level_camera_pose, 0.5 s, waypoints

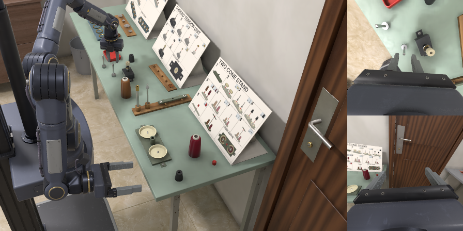R -88 940 753, 96 11 26, 28 -24 -93, 110. L -276 1195 1734, 0 100 1, 99 0 -13, 34. Base. Camera 1302, 2 67 74, 100 -4 0
R478735438596511526528476407110 L431799683500600501599500487034 B500500500

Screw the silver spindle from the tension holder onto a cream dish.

L430810683500600500599500488034
